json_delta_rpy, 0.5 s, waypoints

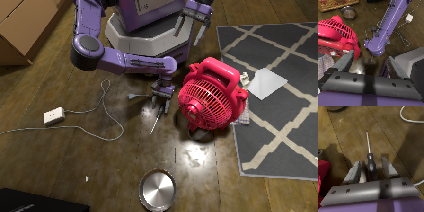R 445 -196 43, 38 -48 -79, -79 -62 0, 60. L 371 -4 317, 19 -64 -74, -96 -29 0, 94. Camera 807 -334 720, -48 18 -86, 50 86 -10

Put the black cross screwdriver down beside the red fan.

{"right": {"position": {"x": 20.3, "y": -54.8, "z": 60.7}, "rotation": {"roll": -0.1, "pitch": 0.1, "yaw": -0.1}}, "left": {"position": {"x": 0.0, "y": 0.0, "z": 0.1}, "rotation": {"roll": 0.0, "pitch": -0.1, "yaw": 0.0}}}
